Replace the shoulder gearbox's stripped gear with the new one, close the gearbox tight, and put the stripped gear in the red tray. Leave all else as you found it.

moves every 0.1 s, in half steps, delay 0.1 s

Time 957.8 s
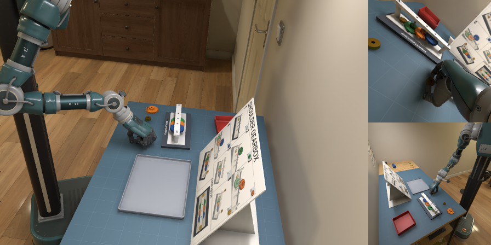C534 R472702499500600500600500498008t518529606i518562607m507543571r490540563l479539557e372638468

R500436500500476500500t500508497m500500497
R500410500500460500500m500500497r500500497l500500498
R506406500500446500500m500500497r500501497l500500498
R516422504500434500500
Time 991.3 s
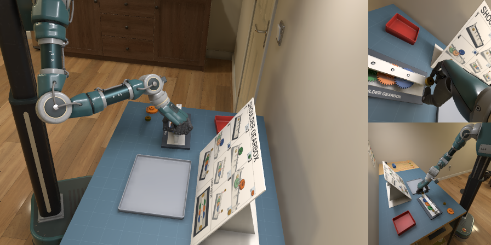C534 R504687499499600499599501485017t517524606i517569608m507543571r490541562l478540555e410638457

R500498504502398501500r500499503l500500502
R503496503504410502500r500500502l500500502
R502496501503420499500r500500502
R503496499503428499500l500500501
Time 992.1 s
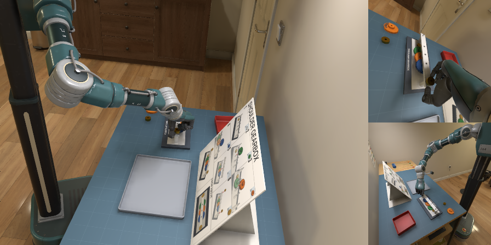C534 R504687499499600499547501588017t517524607i517569607m506543574r490540566l478539559e433606438

R498498506501398498500
R498498506500390500500
R498498506499420502500
R498498504499464502500
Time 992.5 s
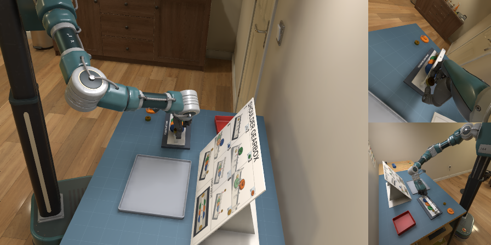C534 R505687500500600501473499596017t517524607i517569607m506543574r490540566l479540559e444615450

hold
hold
hold
Rt500505500i500495500
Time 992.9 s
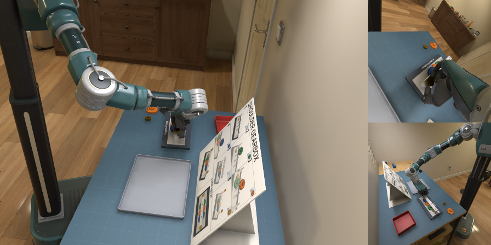C534 R504687500499600500466499594017t517524607i517569607m506543574r490540566l479540559e445615450

hold
R497498501i500495500
Rt500499500i501495500
Rt500497500i500499500
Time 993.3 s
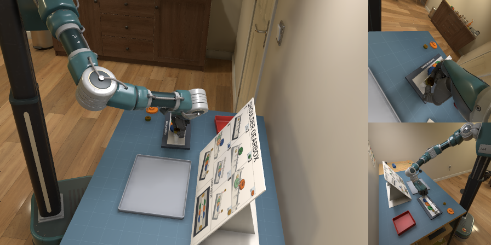C534 R505687500499600500466500594011t517528607i517565608m506543574r490540566l479540559e445615450

Rt501503498i501496498m500500499r500500499l500500499
Rt501509496i502491495m501500497r500500497l500500497
Rt501513494i502487493
R497498501500510500500t501511495m500500497r500500497l500500497
R497498501501536498500t501513495i502487494m500500497r500500497
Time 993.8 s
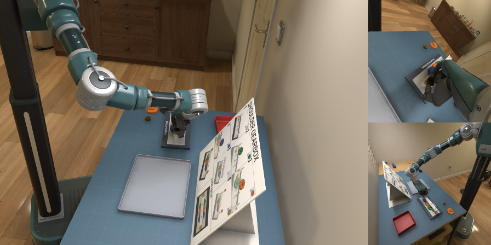C534 R505687500499600500466500594009t517529605i518562607m507543571r490540564l479540557e445615450

R498498499501566498500t501513495m500500497r500500497l501501498
R497498497498592499500m500500497r500500497l501501498e446464447
R497498497500598500500i502486494m500500497r500500497l500501498
R496498498500590500500
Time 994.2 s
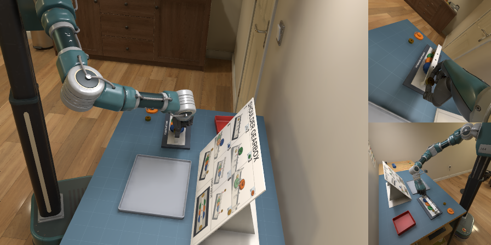C534 R505687500499600499514501599007t517530606i518563607m506543567r490540560l479541554e438612443

R496500498500578500500i503486493m500500497r500501497l500500498
R496500500500572500500e474480478
R495500502501570498500e457518493
R494500504501570498500m500501499r499501499l500501499e432566512
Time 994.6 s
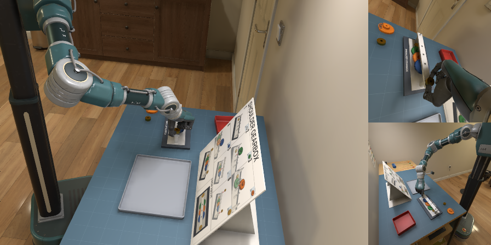C534 R505687499499600500563500578007t517531606i519563608m506543564r491541557l479541552e432605437

R495500502498574499500e416598534
R495500502498586499500
R496500500498596499500m500501499r500502499
R496498498498572499500
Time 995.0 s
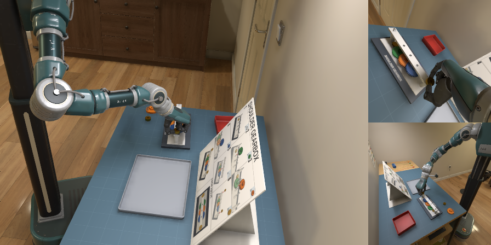C534 R504687499500600501594500534008t516531606i519563608m506544563r490542556l478542551e417621442

R496498498498534499500
hold
hold
R497500501497512501500
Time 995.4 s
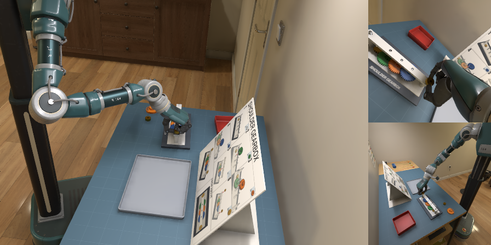C534 R504687499500600501599500511008t517531606i519563608m506545562r490543556l478542551e410632451

R497500501499524502500
R497498501500538500500
R497498501500544500500
R497498501500546500500t503512494
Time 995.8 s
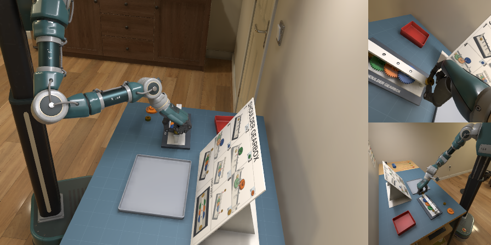C534 R504687499500600501600500493008t516531606i519563608m506545562r490543556l478542551e409636456

R497498501498540499500
R497498501498526499500
hold
hold
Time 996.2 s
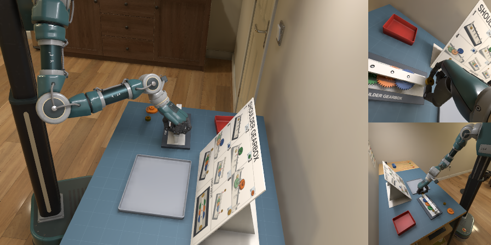C534 R504687499500600500595500470008t517531606i519563608m506545562r490543556l478542551e407643465

R497498501500512500500
R497498501500526500500
R496500500500538500500
R496500500500544500500
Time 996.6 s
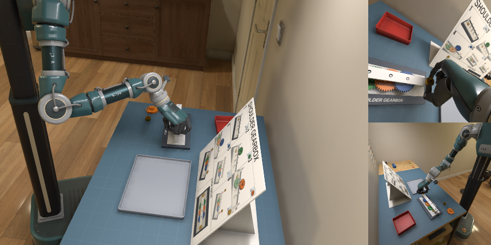C534 R504687499500600500591500460008t516531606i519563608m506545562r490543556l478542551e407645469

R496498500500546500500
R497498501500542500500
R497498501499526502500t505512494
hold
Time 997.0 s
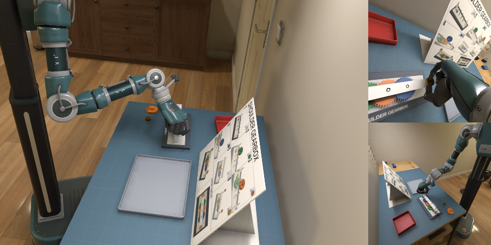C534 R504687499500600501576500435008t515531606i520563608m506545562r490543556l478542551e408650480

hold
Rt505509496i501489495
Rt501503499i500496499
Rt499500500i499500500
R497500501t500499500i500501500
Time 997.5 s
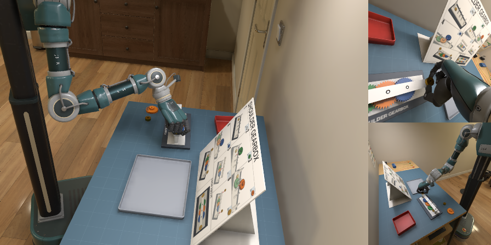C534 R504687499500600500575500434009t515530607i519564609m506545562r490543556l478542551e409651481

Rt500498499i500501499
R497500501501502498500t500497500i500502500
Rt500494501i499506500m500499502r500499501l500499501
Rt501492500i498507500m500499506r500499502
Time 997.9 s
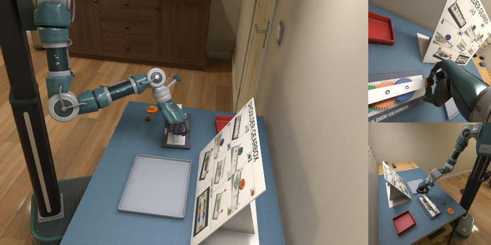C534 R503687499500600500575500434013t515527607i519566608m506545562r490543556l478542551e409651481

Rt501496499i498505499m500500507r500498506l500498505
Rt501499499m500500506r500499504l500499504
R497494501t501501500i499500500m500500506r500499507l501498504
R497476501r500499505l501499504
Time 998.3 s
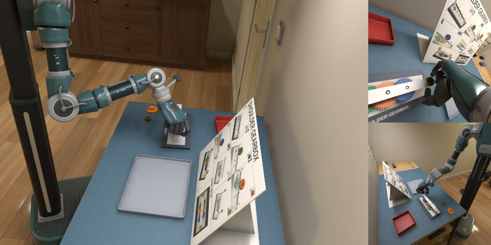C534 R503687499500600501575500433021t516522606i517572608m506544571r490541562l478539556e409651482

R494458504500498500500r500499503
R479452528500486500500m500500501r500500502
R459458556498474499500e485496485
R441474579498462499500e471496481
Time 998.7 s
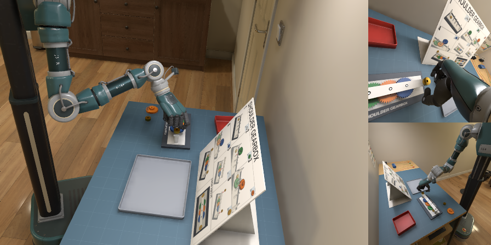C534 R501680502500600501578500438021t516522607i517572608m506544574r490540566l479539559e409650481

R431490590499456502500l500500501e464496483
R427500595501454503500e464496487
R429500596502454501500
R429500596500454500500
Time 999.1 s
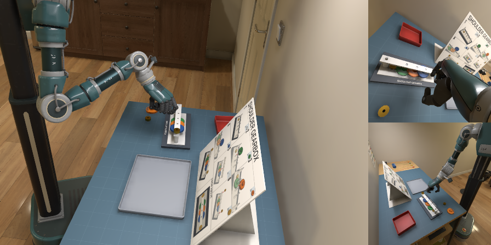C534 R486677523500600500595500468020t517522607i517572608m506544574r490541566l479539560e401650478

R432504593500454500500
R441528577502462501500
R457552556502472501500
R476568531502484501500e485494489
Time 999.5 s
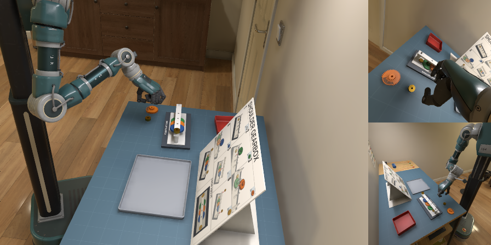C534 R475681537500600500600500492020t517522607i517572608m506544574r490541566l479539560e398649478

R490570513e491496492
R499566502e492496494
R497556501e491498501
R499532502
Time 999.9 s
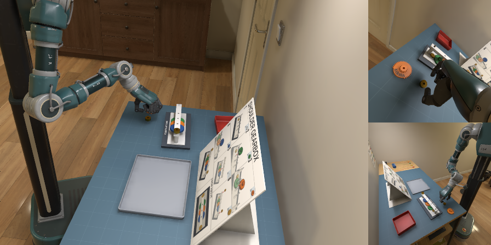C534 R473694539500600500600500497020t517522607i517572608m506544574r490541566l479539560e395649476

hold
R500500500
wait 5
R500500500
hold
hold
hold
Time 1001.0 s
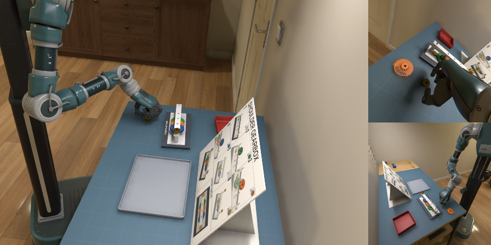C534 R474697539500600501600500497020t517522607i517572608m506544574r490541566l479539560e395649477

R499512502
R499524502498500499500
R498528504
R498522504
R499514502
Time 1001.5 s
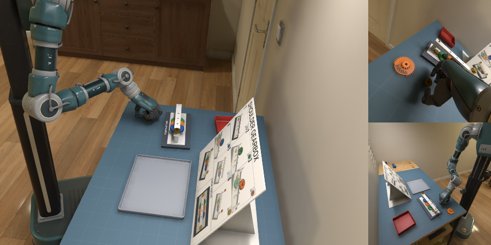C534 R474701539500600500600500497020t517522607i517572608m506544574r490541566l479539560e394649477

hold
hold
hold
Rt501505500i501495500
hold
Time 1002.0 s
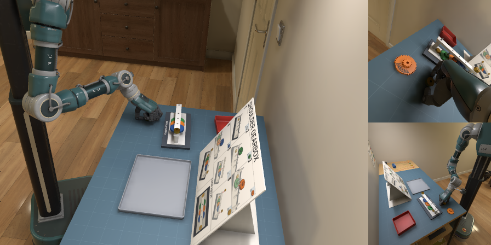C534 R474703539500600500600500497020t517522607i517572608m506544574r490541566l479539560e394649478

Ri501495500
Ri500495500
Rt500501500i500495500
Rt500502500i500495500
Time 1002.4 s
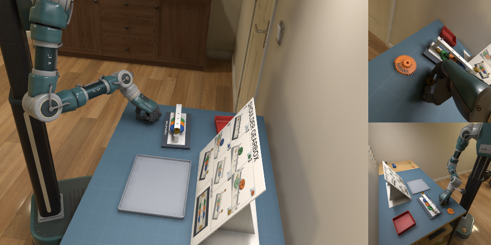C534 R474703539500600500600500497012t518527607i518565608m506544574r490541566l479539560e394649478

Rt499499499i500499499
Rt500502498i501497498m500500499r500500499l500501499
Rt500506497i501494496m500500497r500500497l501500497
Rt501508497i501492496l501500497
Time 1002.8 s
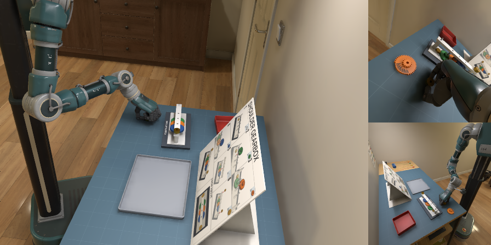C534 R474703539500600500600500497011t517527606i518563608m506544574r490541566l478539560e394649478

R499486502500496500500i501493497m500500497r500500497l501501497
R499462502500486500500t501507498i502491497m500500497r500500497l501500497
R499432502500470500500m500500497r500500497l500500498
R500408500500452500500m500500497r500500497l500500498e554464423
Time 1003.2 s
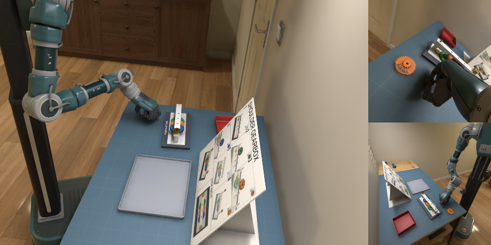C534 R474700540500600500600500500008t518530606i518563607m507544570r490541562l479540556e395648476

R504406502500438500500m500500497r500500497l500500498e578450407
R511424505500428500500
R522452509500420500500m500500497r500501497l500501498
R531476513499416502500
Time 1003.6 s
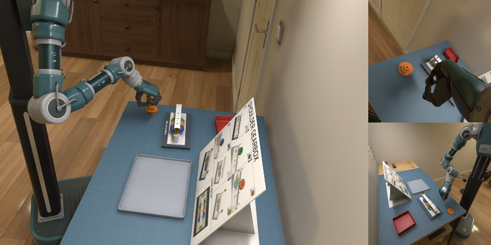C534 R475683540500600500592500539008t518530606i519563608m507544566r491540559l479539553e408640460

R538490514501414503500
R539498515501414503500m500501498r499501499l500501499
R541498511502416501500
R541498511502416501500e583458509
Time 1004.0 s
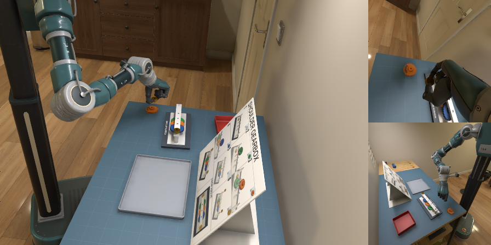C534 R482680542500600499555501584008t518530606i519563608m507544563r490541557l479541551e431625450

R541498511502416501500
R538498514502416501500
R538498514502416501500
R538498514502414501500
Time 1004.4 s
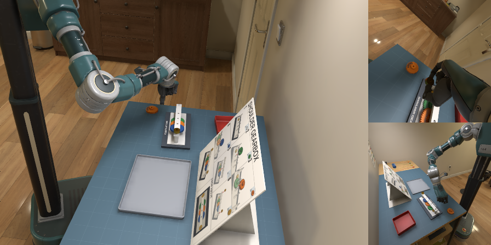C534 R490680544500600499500501600009t518530606i519563608m507545562r490542556l478541551e446620455

R538498514502414501500
R537498516500414500500
R538498514500414500500
R538498514500414500500
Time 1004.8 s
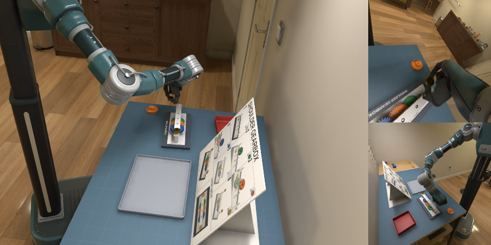C534 R498680547499600500444499583009t518530606i519563608m507545562r490542556l478541551e460621471

R534508512500424500500
R524522510498442499500
R514526504499464497500
R504514502499484497500
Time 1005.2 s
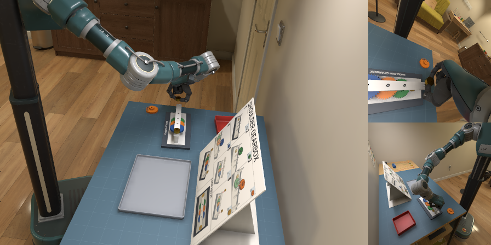C534 R505682549499600501411499545009t518530606i519563608m507545562r490542556l478541551e470619489

hold
hold
hold
hold
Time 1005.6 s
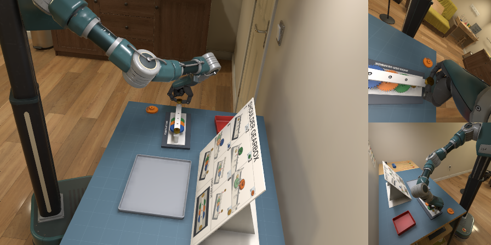C534 R506684549500600500408500538009t518530606i519563608m507545562r490542556l478541551e471619492

hold
hold
R496498500
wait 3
R497502503
R497506503
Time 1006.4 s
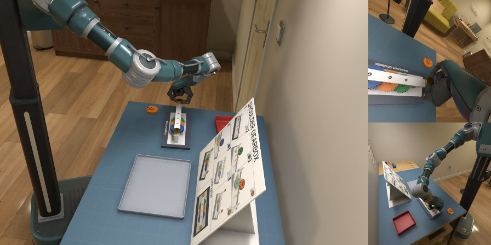C534 R506684549500600500408500538009t518530606i519563608m507545562r490542556l478541551e471619492

R497508503
R499508502
R497508501
R497508501
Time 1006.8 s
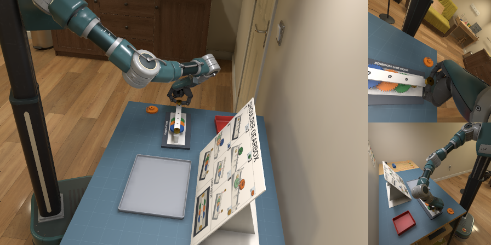C534 R506685549500600500408500538009t518530606i519563608m507545562r490542556l478541551e471619493

hold
hold
hold
R497500501500504500500
R499502502500512500500
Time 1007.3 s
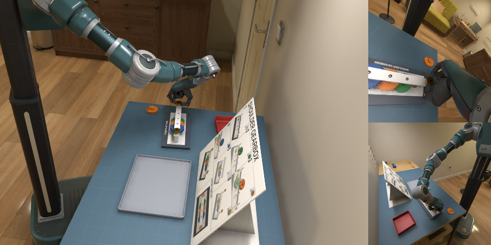C534 R506686549500600500408499538009t518530606i519563608m507545562r490542556l478541551e471620493

R499502502500536500500
R500500500500560500500
R501502498500588500500
R501502498498608499500e447518410
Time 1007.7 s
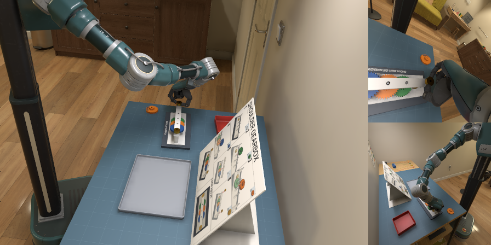C534 R506687549499600500423499563009t519530606i519563608m507545562r490542556l478541551e466622485

R499500497498620499500
R499500497501622498500
R497502497503618499500e426518428
R496500498503614499500e410546462
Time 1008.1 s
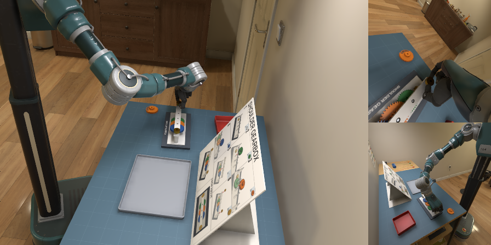C534 R507687549499600499483501599009t518530606i519563608m507545562r490542556l478541551e457624471

R496500500501612498500e396576499
R496502498498614499500e396582525
R494502498498616499500
R494500500498618499500
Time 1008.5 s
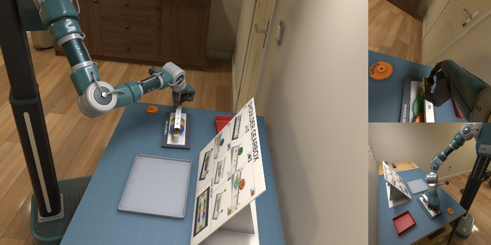C534 R506687548499600500565500576009t518530606i519563608m507545562r490542556l478541551e434640470

R494500500499620497500
R494502500498622499500
R493502501498622499500e457546632
R492502503497622501500e508520603
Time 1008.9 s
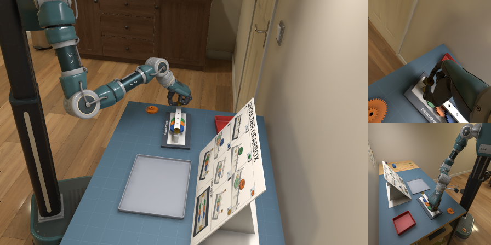C534 R506687547499600502599500515009t518530606i519563608m507545562r490542556l478541551e422650486

R492502503496622500500e553498575
R493500501496622500500e559492581
R494500504496590500500
R494500504497544501500
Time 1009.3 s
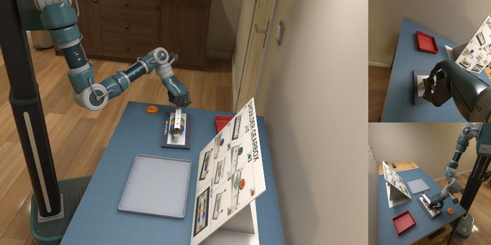C534 R505687547500600501577501437009t518530606i519563608m507545562r490542556l478541551e427652504

hold
hold
hold
R498500504t501504498i500494497r500501500
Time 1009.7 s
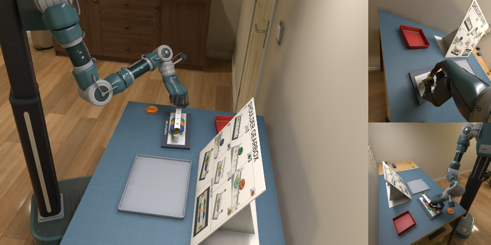C534 R505687547500600501564500423009t518530606i519563608m507545562r490542556l478541551e429652510

R499498502500498500500t500501500i500498500r500501500
R499498502500494500500t500499500i500501500r500499500
R499498502500490500500t500498500r500499500
R499500502498478499500t500498500i501501500
